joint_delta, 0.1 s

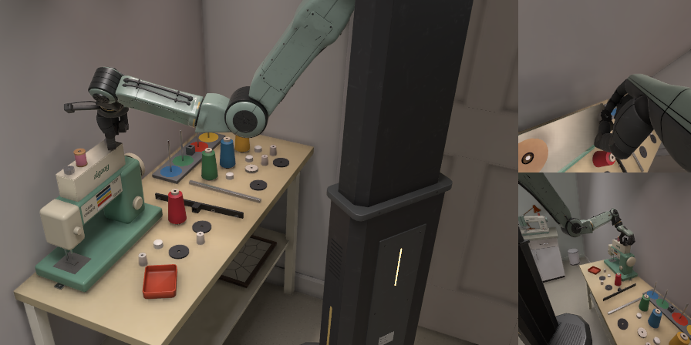R joints -54 26 79 -35 -92 67, 525 426 288, 0 -1 -100, 95 -32 0, 7, tips 21 38 127, 24 75 128, 8 52 84, -13 48 75. Torso joints 841. Base. Camera -918 764 1102, 74 -41 -54, -48 -88 0

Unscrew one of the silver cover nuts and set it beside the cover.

R515473546535550391493t504523488i505477488m500500496r500500497 B500500500
